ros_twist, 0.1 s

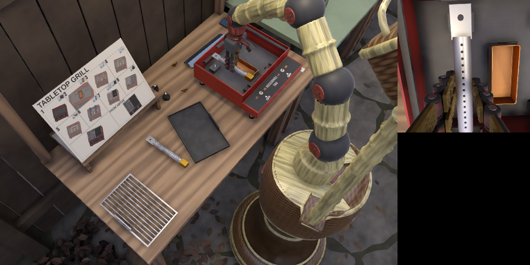R 512 -336 959, -1 1 -100, -24 -97 0, 24. Base. Camera 159 686 2218, 23 -44 -87, -89 -45 0

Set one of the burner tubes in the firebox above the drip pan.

twist: {linear: {x: -0.001, y: 0.004, z: -0.074}, angular: {x: 0.00, y: 0.00, z: 0.00}}
gripper: {position: 0.000}
cmd_vel: {linear: {x: 0.000, y: 0.000}, angular: {z: 0.00}}
